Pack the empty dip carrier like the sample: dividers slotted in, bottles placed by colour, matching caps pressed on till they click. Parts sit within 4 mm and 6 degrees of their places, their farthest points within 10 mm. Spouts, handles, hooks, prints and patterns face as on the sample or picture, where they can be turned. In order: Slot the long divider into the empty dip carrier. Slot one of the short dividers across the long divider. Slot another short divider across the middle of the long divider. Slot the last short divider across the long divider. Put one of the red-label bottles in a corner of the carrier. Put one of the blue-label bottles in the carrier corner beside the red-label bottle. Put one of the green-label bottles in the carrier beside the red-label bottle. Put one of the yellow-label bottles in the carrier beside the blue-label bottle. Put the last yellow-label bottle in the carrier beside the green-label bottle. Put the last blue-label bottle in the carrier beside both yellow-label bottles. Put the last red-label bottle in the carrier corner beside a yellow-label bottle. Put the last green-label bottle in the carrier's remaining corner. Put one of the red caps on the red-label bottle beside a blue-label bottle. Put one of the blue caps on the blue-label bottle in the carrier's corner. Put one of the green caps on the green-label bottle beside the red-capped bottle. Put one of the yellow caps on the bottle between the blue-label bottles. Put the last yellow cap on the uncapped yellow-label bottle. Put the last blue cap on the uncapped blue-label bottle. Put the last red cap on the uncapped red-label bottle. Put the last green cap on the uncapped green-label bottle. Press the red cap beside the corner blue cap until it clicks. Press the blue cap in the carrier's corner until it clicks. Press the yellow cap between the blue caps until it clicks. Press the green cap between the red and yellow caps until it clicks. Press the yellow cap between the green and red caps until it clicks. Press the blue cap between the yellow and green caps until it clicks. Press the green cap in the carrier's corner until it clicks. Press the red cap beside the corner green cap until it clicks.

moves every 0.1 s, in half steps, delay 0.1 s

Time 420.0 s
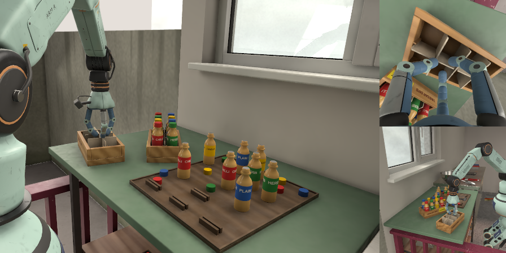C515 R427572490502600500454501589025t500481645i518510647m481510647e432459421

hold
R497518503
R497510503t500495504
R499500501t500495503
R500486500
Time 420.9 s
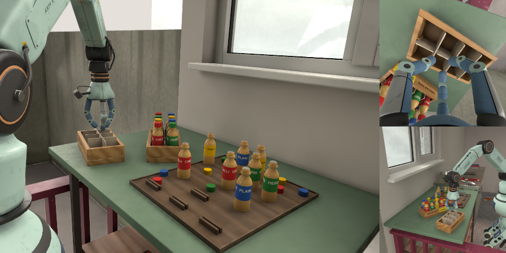C515 R427562491501600501454500589027t500477648i518510647m481510647e432454417

R500472500
hold
hold
hold
R519496490500506500500t500498500i502501500m499501500
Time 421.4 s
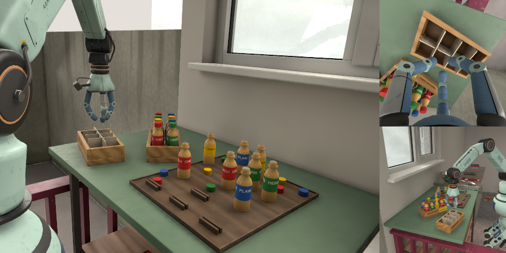C515 R427558491501600501454500589026t500479647i518510647m481510647e432453415

R544490478500512500500
R572486465500518500500
R587484457499522501500
R595484451499526501500
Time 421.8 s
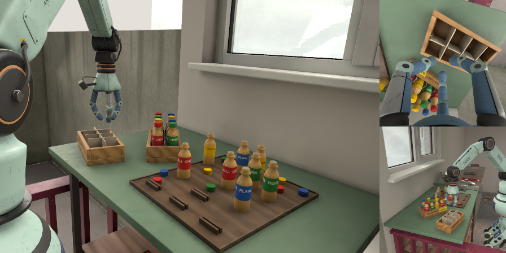C515 R436556486501600501461500592029t500477647i520511647m481511647e436449412

R595484451500526500500
R595486451500526500500
R595486451499526499500
R596484449499526499500
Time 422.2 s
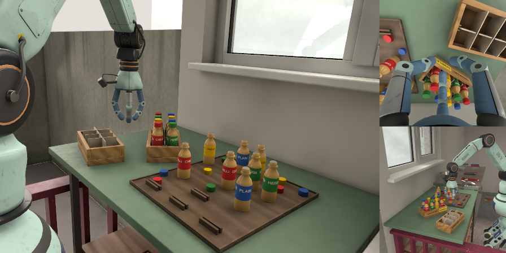C515 R456553475500600501479499598030t500477647i520511647m481511647e445443403

R595484451499526499500
R596484452499526499500
R598488450499526499500
R595494451500524500500
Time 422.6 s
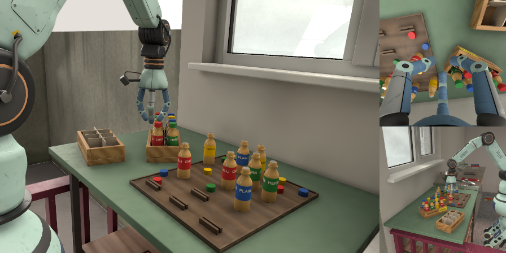C515 R477549464500600500499500600030t500477647i520511647m481511647e452440396

R592504451500524500500
R583522458499522499500
R563540468499518499500
R539550481499510499500
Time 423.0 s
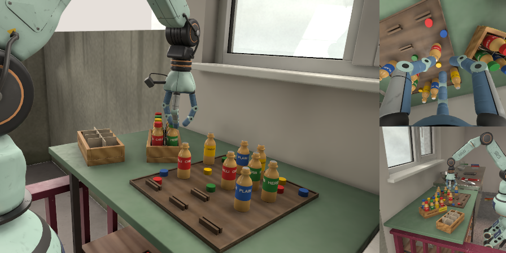C515 R497550454500600501517499599030t500477647i520511647m481511647e459440392

R516546491500504497500
R505528497
R500508500
R500500500500500500500
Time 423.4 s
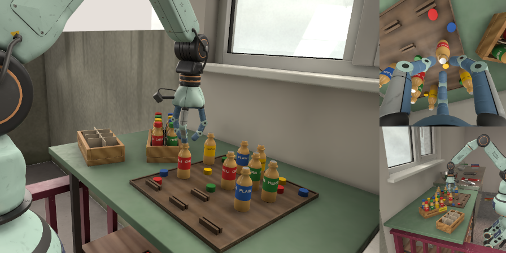C515 R502559451501600500522500598030t500477647i520511647m480511647e464444395

R500500500
R500502500t500505500i495497500m505497500
R499512501
R497524500t500505500m505497500
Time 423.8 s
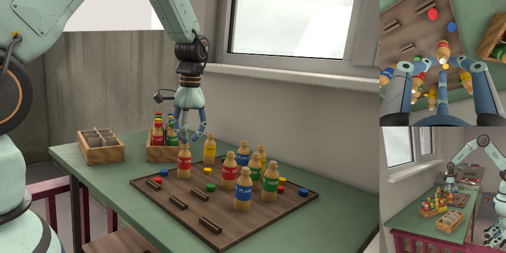C515 R502560451501600500522500598026t500479647i518511647m482510647e464444395

R499524499t500505500i495497500m505497500
R500518500t500505500i495497500m505497500
Rt500505500i495497500m505497500
R499504499t500501499i498499499m502499499
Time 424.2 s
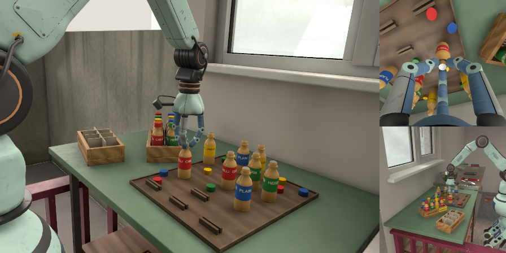C515 R502564451501600500522500598015t500484647i514508647m487507647e465445396

Rt500507497i491495495m509495495
R500506500500500500500t500508496i490494494m510494494
Rt500509496i489494494m511494494
Rt500509496i490494495
Rt500510495i489493494m511494494
R499500499t500511495i488493494m512493494
R497480500t500512495i487492493m513492493
